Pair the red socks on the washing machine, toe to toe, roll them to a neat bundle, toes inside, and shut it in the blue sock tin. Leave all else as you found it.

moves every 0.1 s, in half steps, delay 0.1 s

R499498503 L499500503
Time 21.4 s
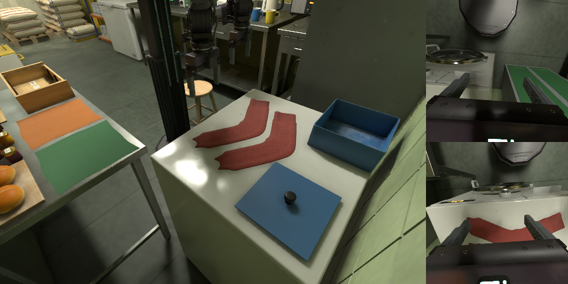C542 R489587415500600500567500574110e422488411 L528594498500600500567500574110e483560574

B502497498
B506489494
B512478488
B518467483
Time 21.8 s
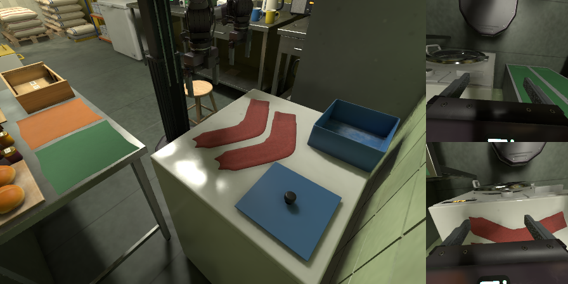C542 R486586411500600500569501573110e418488406 L526594493500600500569501573110e483560568

B523458478
B526452474
B528447472
B529445471
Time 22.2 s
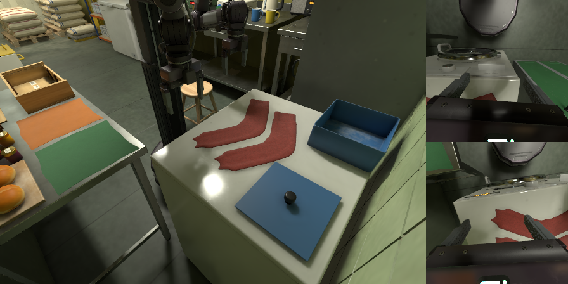C542 R469588383500600500574500567110e402488386 L516594462500600500574500567110e479560542

B529446471
B527449473
B525453475
B522460478
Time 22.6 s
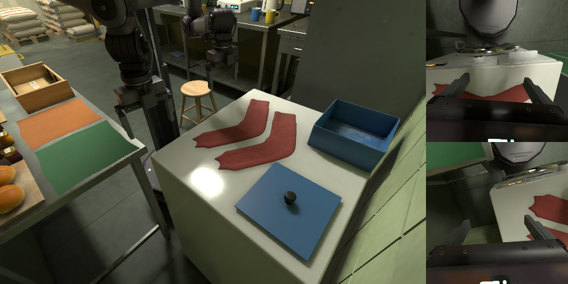C542 R449587357500600500579500561110e382488365 L502594431500600500579500561110e472560514

B517469483
B512478489
B506489494
hold
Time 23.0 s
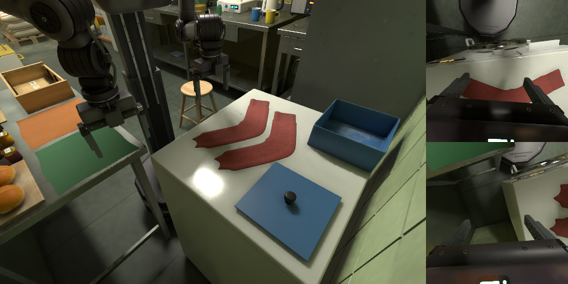C542 R439587345500600501582500558110e373488356 L494594417500600501582500558110e468560502

hold
L502498503
hold
hold
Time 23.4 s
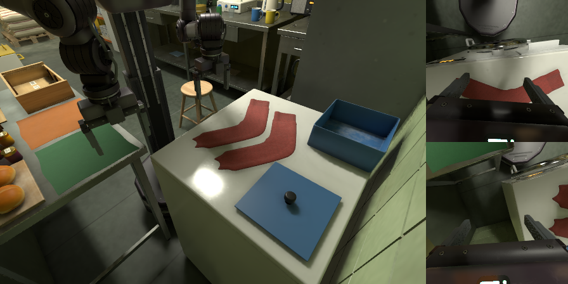C542 R440587347500600500582500558110e373488356 L496593419500600500582500558110e468560502

hold
hold
hold
hold
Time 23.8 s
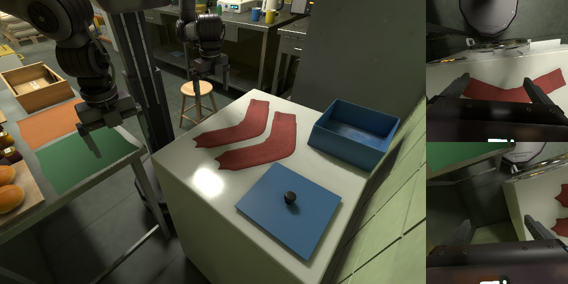C542 R439587346500600500582500558110e373488356 L495594418500600500582500558110e468560501

R503498505500496500500
R512496509497480499500
R525494518493460497500
R539490530489436497500
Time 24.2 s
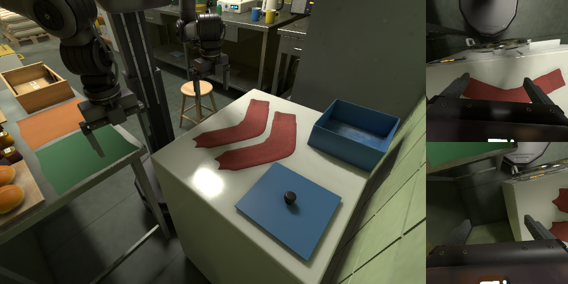C542 R442587347501600498572500570110e374488356 L495594418500600500582500558110e468560501

R552488539486418499500
R558486542484410501500e555480494
R558486542483408503500
R557486540483408506500
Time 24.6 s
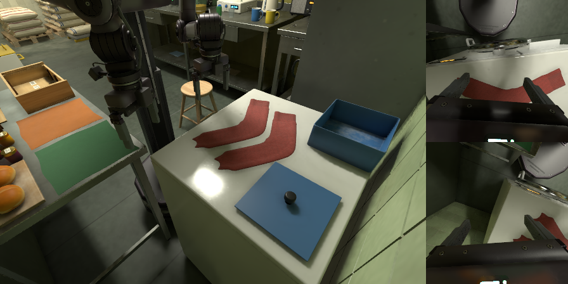C542 R454584355505599488513511599110e384484355 L495594418500600500582500558110e468560501

R557486540481410507500
R556486541480410510500e570480506
R556486541479410511500e573472512
R557486543478412514500
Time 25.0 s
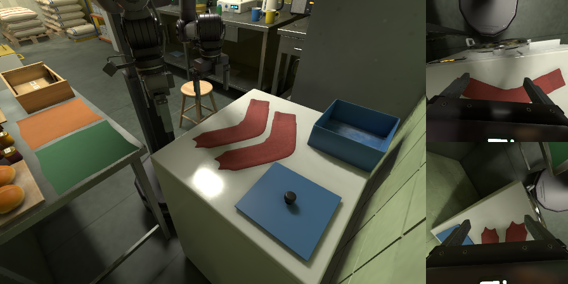C542 R467582364510597478446523581110e399480356 L495594418500600500582500558110e468561501

R557484540477412516500
R557484540477412519500
R556486541475414520500e579474533
R556486541474414523500e579470541
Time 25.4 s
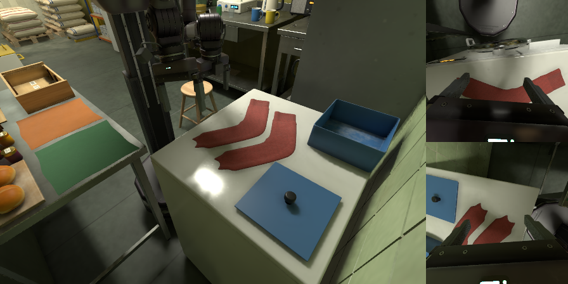C542 R479579373514594469406522525110e416474362 L495594418500600500582500558110e468561501

R554486538475418525500e575474546
R543488532479434520500
R531492523483452515500
R515496512491474508500
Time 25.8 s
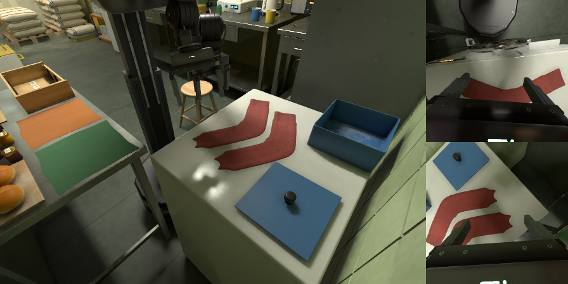C542 R489576379517591461404506472110e430470371 L495594418500600500582500558110e468561501

hold
hold
R497498499
hold
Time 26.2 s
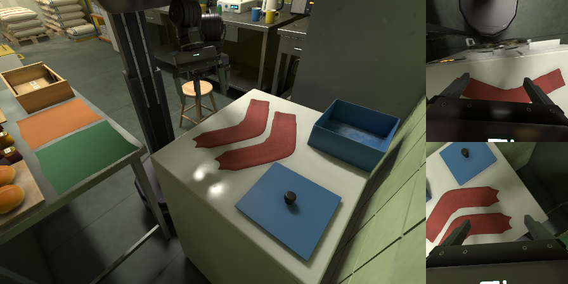C542 R490576380517590461405505469110e430470372 L495594418500600500582500558110e468561501

R497496502
hold
hold
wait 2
L499498498499502498500
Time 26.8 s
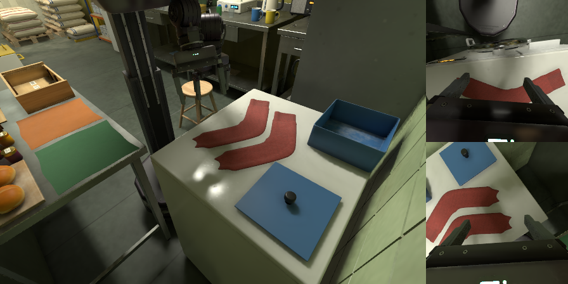C542 R490576380518590461405505469110e430469371 L495594418500600500582500557110e468561501

L503494493497504495500
L506492491495506491500
L509490488493510488500
L511488484491514485500
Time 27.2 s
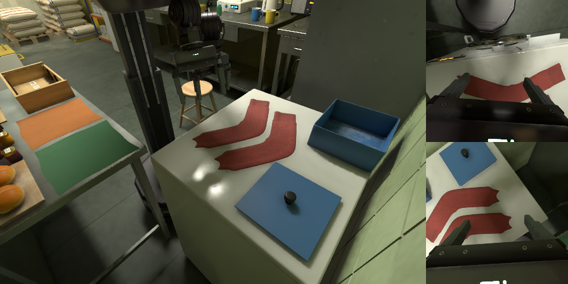C542 R490576380518590461405505469110e430469371 L497592416506600497585497553110e472561502

L509486480487516482500
L508486479486518481500
L506484480486522481500
L502484480485528479500
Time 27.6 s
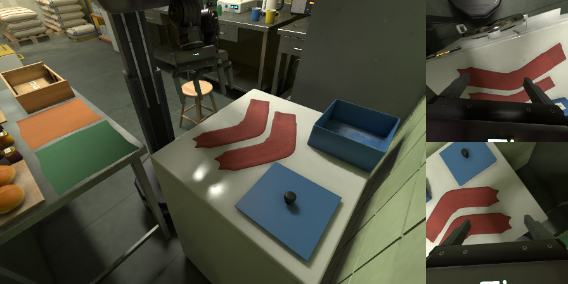C542 R490576380518590461405505469110e430469371 L499589411519597485590489541110e483560506

L496484479485532479500
L492484479486536478500
L485486479486542478500
L479488480488552477500
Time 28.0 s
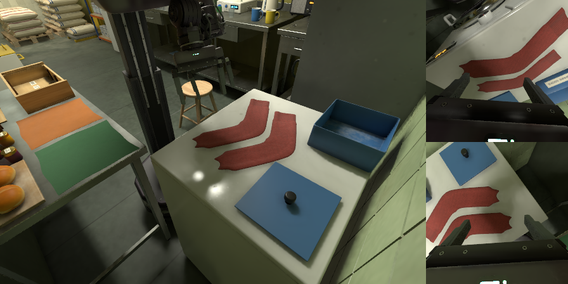C542 R490576380518590461405505469110e430469371 L498586407528590468596476517110e501556509

L473486479490564476500
L475484478493570474500
L481486481498568471500e583452468
L489488486503566470500e577450462
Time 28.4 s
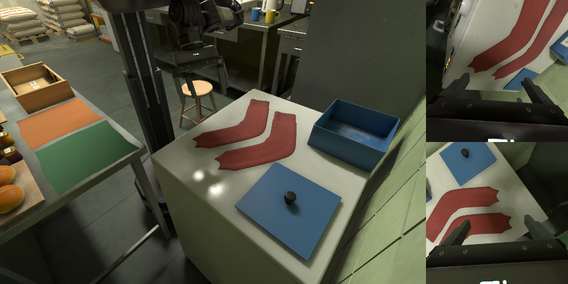C542 R490576380517590461405505469110e430469371 L493583402525583450585456472110e522546505

L499494491507562470500e569450467
L509498499509558469500e560446472
R497498502 L520500509513556468500e559442478
L532504518516552469500e552434482
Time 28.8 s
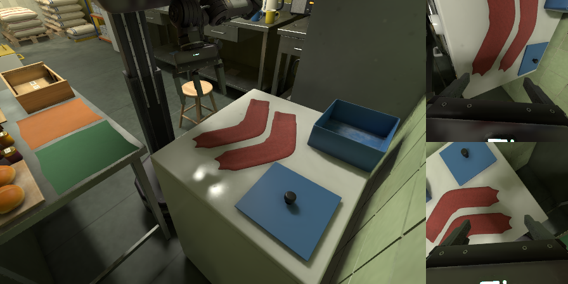C542 R490576380517590461405505469110e430469372 L496583402521581445551443435110e536534499

L543508525519546470500e547432488
L553508533523540469500e544434492
L562506539524536471500e536432497
L568504545526532474500e533432503
